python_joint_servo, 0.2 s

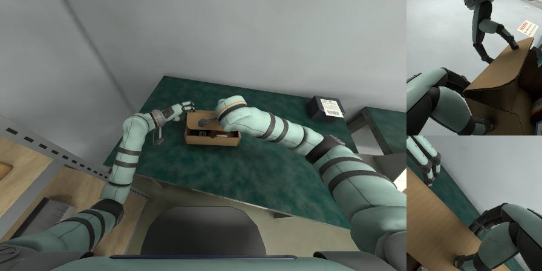R joints 58 33 -49 121 64 -130 119, 492 -66 945, 19 -1 -98, 98 -5 19, 42, tips 13 12 104, 18 67 106, 4 67 106. L joints 23 13 -6 106 88 -58 -42, 524 58 928, 49 -57 -66, -26 63 -74, 38, tips 13 -13 105, 18 -63 105, 3 -65 105. Torso joints 233. Base. Head 0 49. Camera 140 1 1345, 55 0 -83, 0 -100 0
right.servo_j([1.015, 0.579, -0.864, 2.113, 1.108, -2.268, 2.077])
right.gripper.move(0.042)
right.move_thumb(0.013, 0.012, 0.104)
right.move_index(0.018, 0.067, 0.106)
right.move_middle(0.004, 0.067, 0.106)
left.servo_j([0.396, 0.231, -0.105, 1.841, 1.539, -1.013, -0.729])
left.gripper.move(0.038)
left.move_thumb(0.013, -0.013, 0.105)
left.move_index(0.018, -0.063, 0.105)
left.move_middle(0.003, -0.065, 0.105)
torso.move(0.233)
base.move(0.000, 0.000, 0.000)
head.move(0.001, 0.849)

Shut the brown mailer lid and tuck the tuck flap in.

right.servo_j([0.977, 0.595, -0.951, 2.138, 0.881, -2.172, 2.066])
right.move_middle(0.004, 0.067, 0.105)
left.servo_j([0.426, 0.260, -0.097, 1.846, 1.543, -1.028, -0.667])
left.gripper.move(0.035)
left.move_thumb(0.013, -0.016, 0.105)
